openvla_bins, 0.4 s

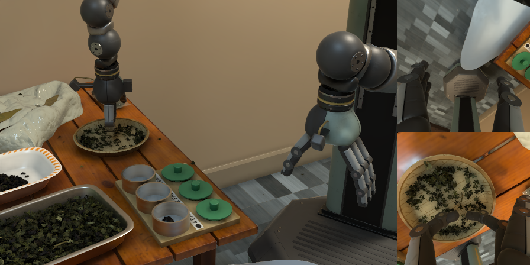R -222 -20 1530, 0 82 57, -4 -57 82, 11, tips 0 -17 132, 23 99 132, 0 11 131, -23 103 129. L 227 84 1057, 0 89 46, -85 -24 47, 126, tips 0 76 145, 23 -74 147, 0 -74 147, -23 -74 147. Base. Camera 724, 0 -89 -46

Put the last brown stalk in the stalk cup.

120 145 138 127 144 136 12 128 129 127 128 128 128 128 128 128 128 128 128 128 128 128 128 128 128 255 128 128 128 128 128 128 128 128 128 128 128 128 128 128 128
